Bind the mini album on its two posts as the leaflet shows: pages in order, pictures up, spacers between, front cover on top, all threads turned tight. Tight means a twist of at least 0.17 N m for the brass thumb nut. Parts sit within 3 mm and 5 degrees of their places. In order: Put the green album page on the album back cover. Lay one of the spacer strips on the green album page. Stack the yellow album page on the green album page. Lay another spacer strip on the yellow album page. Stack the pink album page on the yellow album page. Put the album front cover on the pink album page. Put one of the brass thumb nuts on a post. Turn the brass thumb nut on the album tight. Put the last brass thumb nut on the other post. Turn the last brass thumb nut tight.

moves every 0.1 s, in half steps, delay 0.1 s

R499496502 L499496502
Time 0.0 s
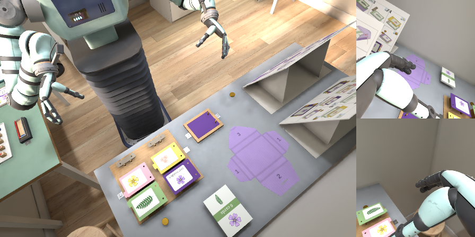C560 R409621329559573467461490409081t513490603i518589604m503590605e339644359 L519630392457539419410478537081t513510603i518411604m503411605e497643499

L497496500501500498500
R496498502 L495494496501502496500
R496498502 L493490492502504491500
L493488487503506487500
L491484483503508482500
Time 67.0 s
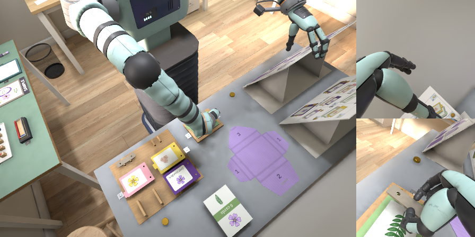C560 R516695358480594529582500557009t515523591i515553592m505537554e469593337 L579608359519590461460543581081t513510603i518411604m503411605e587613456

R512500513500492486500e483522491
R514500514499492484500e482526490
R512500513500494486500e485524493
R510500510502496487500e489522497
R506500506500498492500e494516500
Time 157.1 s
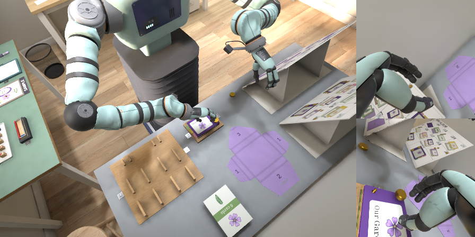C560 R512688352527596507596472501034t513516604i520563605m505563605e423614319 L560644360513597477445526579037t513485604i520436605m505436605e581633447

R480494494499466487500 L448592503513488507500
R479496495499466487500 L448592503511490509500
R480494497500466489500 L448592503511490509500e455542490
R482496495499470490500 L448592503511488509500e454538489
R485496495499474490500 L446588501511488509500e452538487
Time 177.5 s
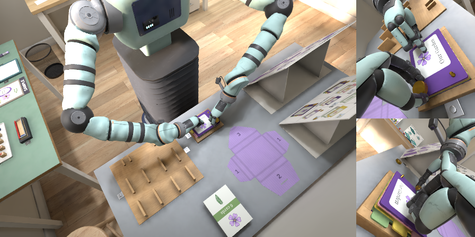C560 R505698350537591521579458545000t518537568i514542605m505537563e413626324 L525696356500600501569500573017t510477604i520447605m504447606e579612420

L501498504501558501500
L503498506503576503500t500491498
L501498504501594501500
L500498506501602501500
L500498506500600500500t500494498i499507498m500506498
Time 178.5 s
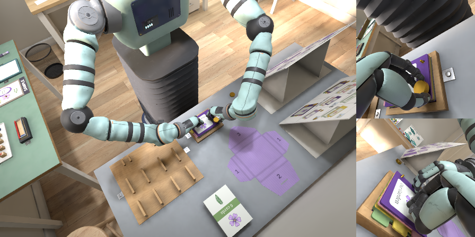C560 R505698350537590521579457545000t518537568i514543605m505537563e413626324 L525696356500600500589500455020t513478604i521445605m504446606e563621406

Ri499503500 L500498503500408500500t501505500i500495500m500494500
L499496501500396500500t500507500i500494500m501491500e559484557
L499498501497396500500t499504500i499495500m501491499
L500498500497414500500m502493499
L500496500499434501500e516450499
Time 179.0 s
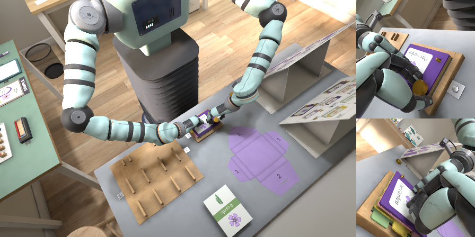C560 R505697350537591521579458545000t518537568i514542605m505537563e413626324 L525696356502600501594498533033t513484604i521439605m505438605e576618418

L497498500499442501500m501500500
Ri499504500 L496498504500444503500m500503501e507484502
L490498507500436503500e515576563
L497498503499422501500e505622586
L507498499496408498500m499501500
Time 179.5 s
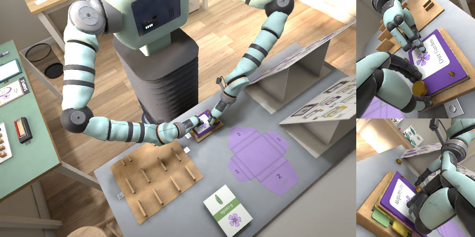C560 R505698350537590521579457545000t518537568i514543605m505537563e413626324 L524696357500600502560498580034t513484604i520438605m506437605e580615423

L504498499497398497500
L503496497499394499500
L501496499499394499500e429588507
Ri499504500 L500498500497396497500t500495500i500505500m500505500
Ri499504500 L499498501499398496500
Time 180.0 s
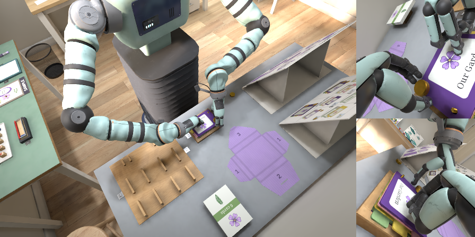C560 R505697350537591521579458545000t518537568i514542605m505537563e413626324 L525696356499600501471499596034t513484604i520437605m505438605e569643434

L498498504500412497500i500505500e396568489
L498498504500432497500t500496500i500505500m500505500
L500498503500458497500t500496500i500505500m500505500
L500498503501482499500t500496500i500505500
L500498503501496499500t501500500i500505500m500505500
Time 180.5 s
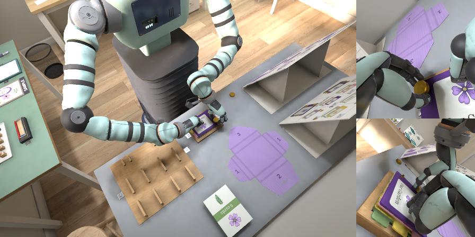C560 R505698350537591521579458545000t518537568i514543605m505537563e413626324 L525696356500600500415500553021t512479605i520445605m505445605e545659432

Lt501497499i500501499m500501499
Lt501493498i500503499m500502499
L500498503500514500500t501488497i499504498m500503498
L500498503500534500500m500504498
L501498501500560500500i499505498m500505498e586452501
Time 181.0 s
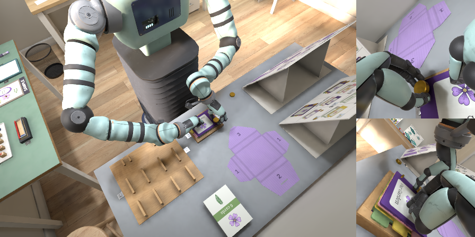C560 R505698350537591521579458545000t518537568i514543605m505537563e413626324 L525696356500600500417500555019t513477604i520446605m505446605e546659432

L501496501500584500500i499505499
L503496503501598501500
L501496504501604501500t499490497e596410502
L500496503500606503500
L500498503503606503500
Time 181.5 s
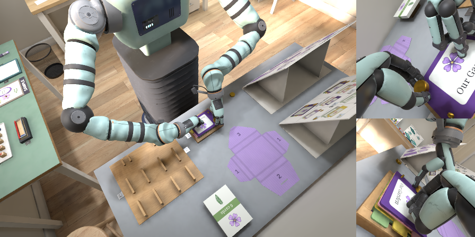C560 R505697350537591521579458545000t518537568i514542605m505537563e413626324 L525696356502600500479500598017t514476604i520446605m505446605e570641433

L501498504503600503500
L500498506501592504500e524390441
L498498507501584504500
L504496502500568500500e486408428
L506496497499556499500
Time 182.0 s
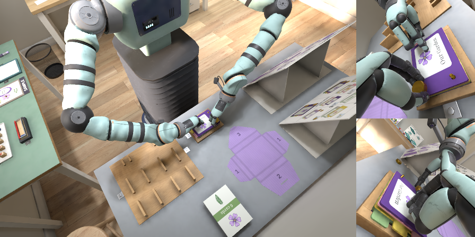C560 R505698350537591521579458545000t518537568i514542605m505537563e413626324 L524696357500600501564499577016t512475604i519448605m505445605e580613421

L503496500500554500500t499492498m500507497
Ri500503500 L503496503501560501500
Ri500503500 L503496503501580501500
Ri500503500 L501496501501596501500
L501496501501602501500
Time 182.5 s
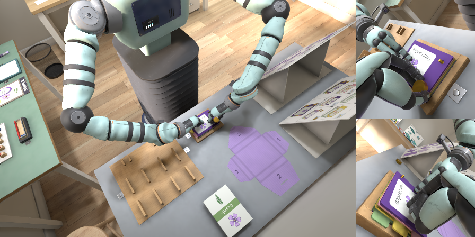C560 R505697350537591521579458545000t518537568i514542605m505537563e413626324 L525696356501600500596499527017t513475604i520446605m505445605e576618418

Ri499504500 L500496503500596500500t499495499i500504499m500505499e436508439
Ri499504500 L499496501500578500500t500499500i500501500m500501500
Ri499504500 L499496501501548499500t501500500i500499500m500499500
Ri499504500 L500496503501502499500t500501500i500498500m500498500
Ri499504500 L500496503499458499500t500501500i500497500m500497500
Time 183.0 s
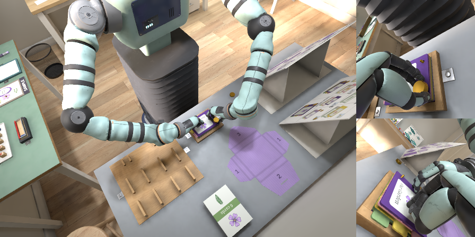C560 R505698350537591521579457545000t518537568i514543605m505537563e413626324 L525696356500600500589500454019t514477604i520446606m505445605e562621406

Ri499503500 L500498503499426499500t499502500i500496500m500497500
L500498503500406500500t499506500i500493500m500495500e558488552
L500496503499398501500i500494500
L501496501499404501500i500494500
L500498503499426501500i500497500m500498500
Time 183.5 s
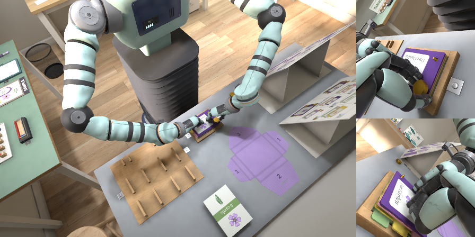C560 R505697350537591521579458545000t518537568i514542605m505537563e413626324 L525696356501600500598499521029t513481604i520440605m505439605e575618417

L499498501499444501500i500499500e509452492
L499498501499452501500
L498498504500456500500e496458479
Ri499504500 L493498507501448501500
L494498503500430500500
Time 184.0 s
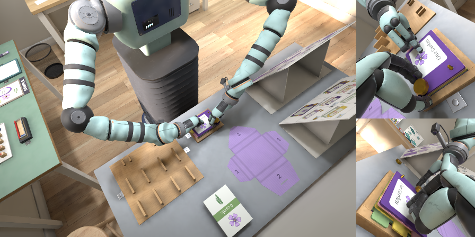C560 R505698350537591521579457545000t518537568i514542605m505537563e413626324 L525696356501600500572499570033t513483604i520437605m505438605e578605415

L504498499499412499500m501500500
L509498497497402497500
L506498497497396497500
L501498499497394497500
L500496500497394497500t500496500i500504500m500504500
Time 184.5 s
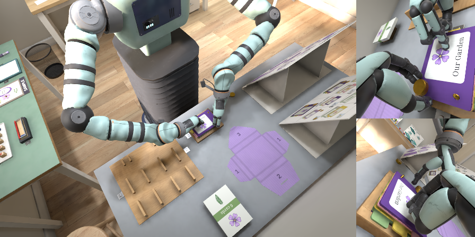C560 R505697350537591521579458545000t518537568i514542605m505537563e413626324 L525696356499600501499499600033t513483604i520437605m506438605e575633431

L501498501497396497500t500495500i500505500m500505500
L503498503500404497500i500505500
L501498504502422496500t500496500i500505500m500505500e405558491
L501500504502446496500t500501500i500505500m500505500
L500500503500474497500i500505500m500505500
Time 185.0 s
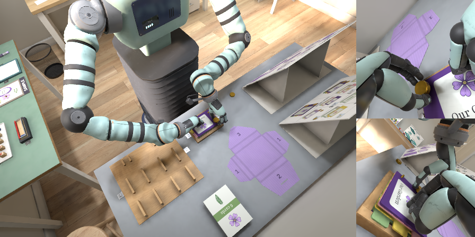C560 R505697350537591521579458545000t518537568i514543605m505537563e413626324 L525696356499600500421500562024t512479604i520443605m506443605e552655431

Li500506500m500505500
Li500506500m500505500
Lt500498500i500501500m499501500
L500498503500506500500t501493499i499502499m499502499
L498498504503524500500t501489498i499504498m499503498
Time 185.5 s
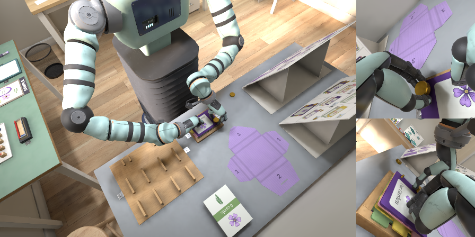C560 R505697350537591521579458545000t518537568i514542605m505537563e413626324 L526696356500600500415501552020t512481604i521448606m506448606e547657431

L500498503503548500500t501489498i499506498m500505498
L500498503501574501500t500490498i499508498m500507498e595438501
L500498503500594503500m500506498
L500498503501602501500
L498498504501604501500e578410501
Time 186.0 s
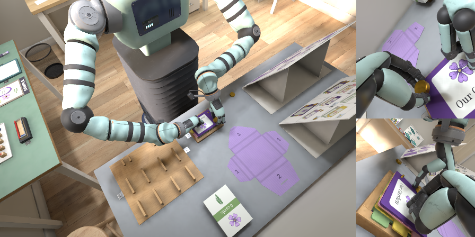C560 R505697350537591521579458545000t518537568i514542605m505537563e413626324 L525696356501600500453500588017t513478604i521448606m505448605e565645431

L498498504501606501500
L497498506503604503500
L498500507501596504500
L497500508503590506500e502372418
L498498507503572503500e477372403
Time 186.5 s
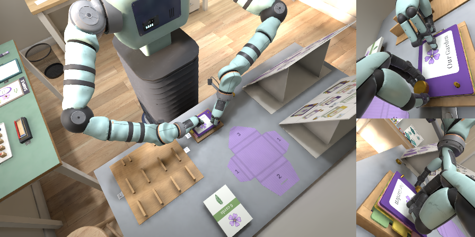C560 R505698350537591521579458545000t518537568i514542605m505537563e413626324 L525696356501600500546499589017t511477604i520448606m505447606e580620426

L507498502500546500500
L506498500499536499500
Ri500503500 L503496503500536500500m500508497
Ri500503500 L504498504501538501500
Ri500503500 L503498503501546499500
